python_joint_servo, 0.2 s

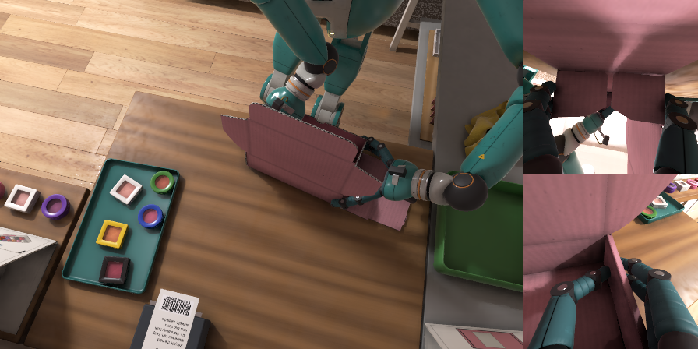R joints 128 -1 -125 96 -114 76 53, 473 38 40, 74 -27 -61, -21 -96 17, 3, tips 0 -7 141, 12 12 146, -12 13 146. L joints 32 63 -19 88 -60 75 5, 436 256 38, -2 -83 -55, 100 -2 -2, 126, tips 0 81 142, 12 -81 142, -12 -85 140. Torso joints 444. Base. Camera 822 241 817, -34 -19 -92, -46 89 -1
right.servo_j([2.234, -0.016, -2.184, 1.684, -1.998, 1.333, 0.920])
right.gripper.move(0.003)
right.move_thumb(0.000, -0.007, 0.141)
right.move_index(0.012, 0.012, 0.146)
right.move_middle(-0.012, 0.013, 0.146)
left.servo_j([0.552, 1.092, -0.338, 1.540, -1.054, 1.303, 0.089])
left.gripper.move(0.126)
left.move_thumb(0.000, 0.081, 0.142)
left.move_index(0.012, -0.081, 0.142)
left.move_middle(-0.012, -0.085, 0.140)
torso.move(0.444)
base.move(0.000, 0.000, 0.000)

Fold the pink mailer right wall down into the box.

right.servo_j([2.218, -0.019, -2.196, 1.674, -2.003, 1.319, 0.920])
right.gripper.move(0.000)
right.move_thumb(0.000, 0.002, 0.138)
right.move_index(0.012, 0.001, 0.141)
right.move_middle(-0.012, 0.001, 0.141)
left.servo_j([0.554, 1.092, -0.337, 1.543, -1.056, 1.297, 0.095])
left.move_thumb(0.000, 0.079, 0.143)
left.move_index(0.012, -0.079, 0.143)
left.move_middle(-0.012, -0.083, 0.141)
torso.move(0.443)
